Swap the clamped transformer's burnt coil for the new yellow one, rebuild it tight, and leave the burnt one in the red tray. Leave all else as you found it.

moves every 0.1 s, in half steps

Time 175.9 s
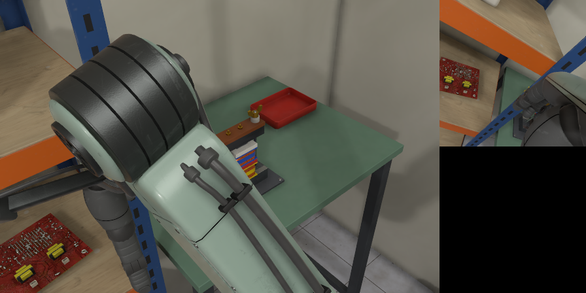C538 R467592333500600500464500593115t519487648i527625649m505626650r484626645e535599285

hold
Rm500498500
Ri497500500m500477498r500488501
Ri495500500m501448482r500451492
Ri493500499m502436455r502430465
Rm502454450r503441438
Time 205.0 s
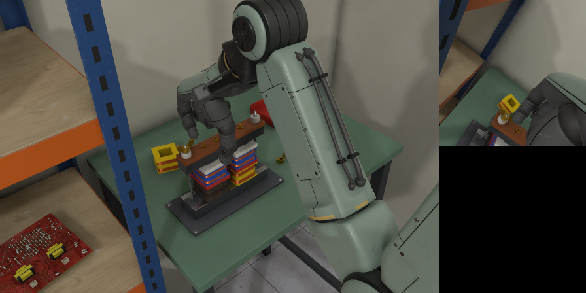C538 R487607391500600500439500579046t519512647i520601648m508553589r487548580e543610319

R495536491
R499532497
R503522508
R508510521
R508502527
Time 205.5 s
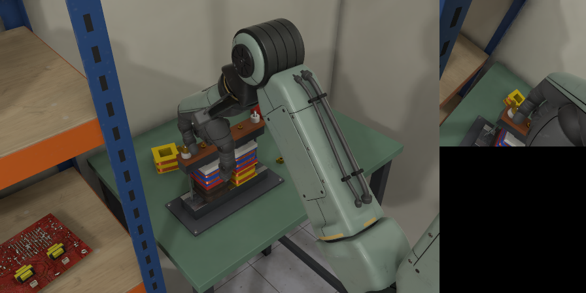C538 R487615392500600500439500579046t519512647i520601648m508553589r487548580e545611315

R502500525
R495500522
R491500522
R483500519i499504500
R477502514i499505500
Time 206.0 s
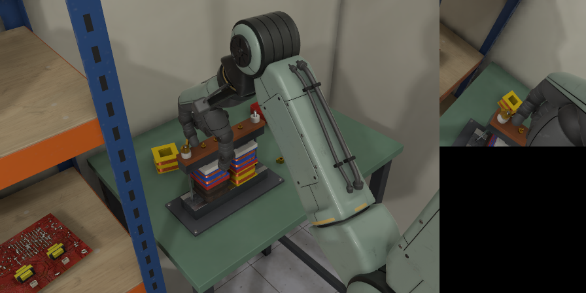C538 R486615398500600500439500579044t519512647i520597648m508553589r487548580e543610319

R471500507i499506500
R468500497i500506500
R470500483
R477498468
R490498461i502500500
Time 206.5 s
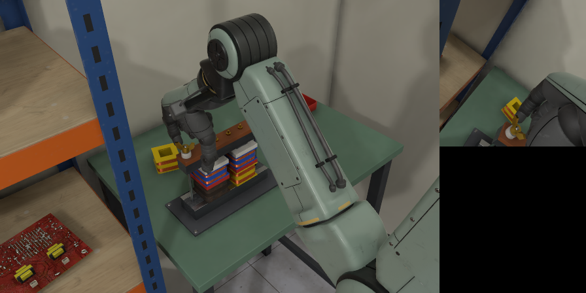C538 R479615396500600500439500579048t519512647i518605648m508553589r487548580e541609320

R508498460
R526500470500498500500i502496501
R539500486i501494501
R539500506t499500500i500492501
R531500524i500492500
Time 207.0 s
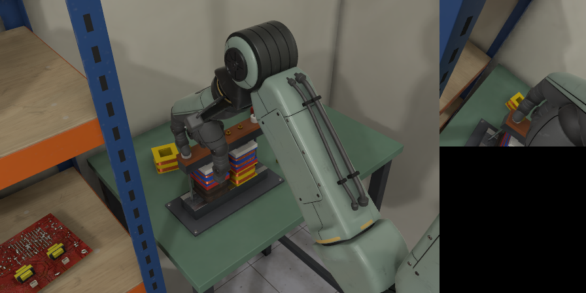C538 R485614390500600500438500578047t519512647i521603649m508553589r487548580e545611314

R517500536
R502500542i498498499
R494500534
Ri498504500
Rt501500500i499506500
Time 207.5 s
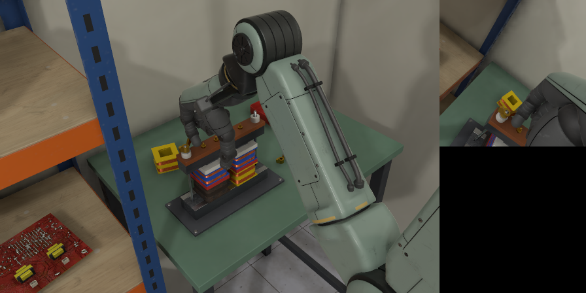C538 R487614398500600500438500579043t518512647i520595648m508553589r487548580e544610319

Ri499507500
Ri499507500
R495500502
R480500507i500506500
R466500509
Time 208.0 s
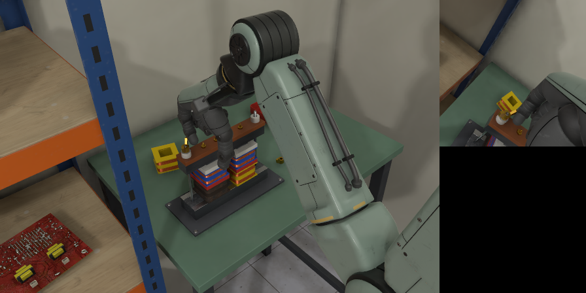C538 R485614399500600500438500579045t519512647i519600648m508553589r487548580e543610320

R462500497
R466500479i501503500
R480500465
R496500459i502499500
R516500463
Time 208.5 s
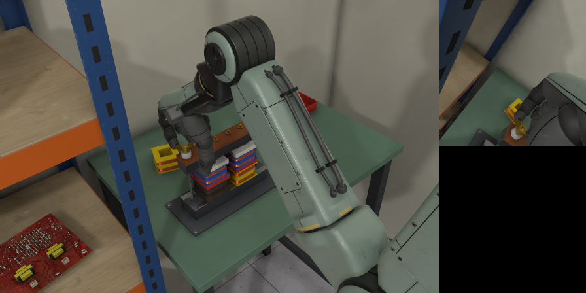C538 R479614393500600500439500579049t519512647i519607648m508553589r487548580e542610318

R531500474i501495501
R540500493i501493501
R540500513t499500500i500492500
R529500528t500499500i499493500
R514500539i499496500
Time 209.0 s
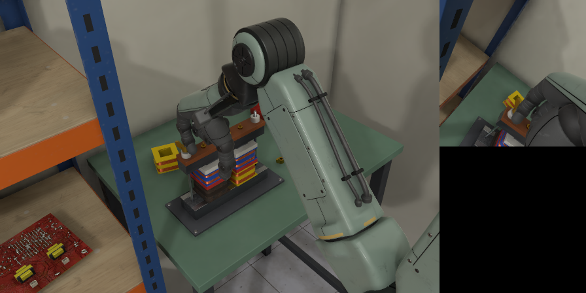C538 R487614393500600500438500578045t519512647i521599649m508553589r487548580e545611315

R494500539i499499500
R477500534i498502500
R464500519i498505500
R460500502i498507500
R464502483i500508500
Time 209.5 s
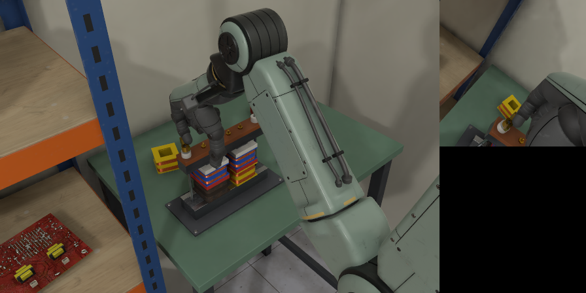C538 R482614399500600500439500579045t519511647i518598649m508553589r487548580e541609321

R473500467i501505499
R491498459i501502500
R511500459i502499500
R528500470i502496500
R538500488i501494500
